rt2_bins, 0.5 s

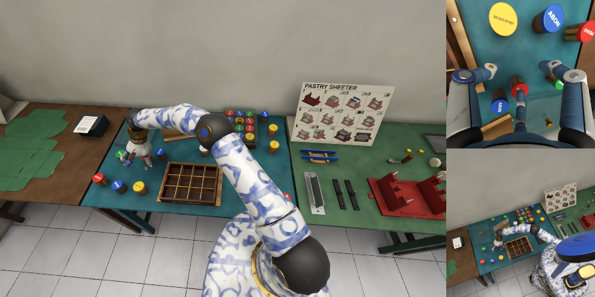R 405 551 98, -14 27 -95, 56 82 15, 70, tips 0 -43 147, 37 22 147, -37 22 147. Base. Camera 13 157 795, 58 5 -81, 8 -100 0

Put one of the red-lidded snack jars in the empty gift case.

0 144 134 127 128 128 125 129 128 128 128 128 128 128 128 128 128 128 128 128
